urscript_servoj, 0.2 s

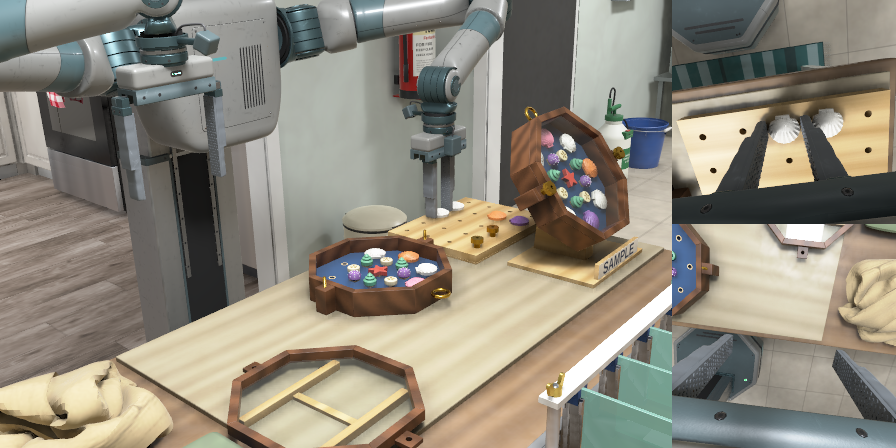R joints 112 69 -93 122 -74 100 -126, 464 -380 266, 0 0 -100, 0 -100 0, 128. L joints 103 49 -124 130 -99 67 81, 453 249 43, 0 0 -100, 0 100 0, 42. Torso joints 654. Base. Camera 1359 -962 566, -66 66 -34, 72 69 -5
servoj([1.9535, 1.2052, -1.6248, 2.1279, -1.2934, 1.7540, -2.1966]) # right
rq_move(0) # right
servoj([1.8048, 0.8598, -2.1563, 2.2775, -1.7292, 1.1661, 1.4103]) # left
rq_move(171) # left
set_torso([0.654])
set_base([0.000, 0.000, 0.0000])

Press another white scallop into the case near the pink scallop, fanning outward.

servoj([1.8012, 0.8601, -2.1572, 2.2773, -1.7355, 1.1638, 1.4125]) # left
set_base([0.000, 0.000, -0.0004])
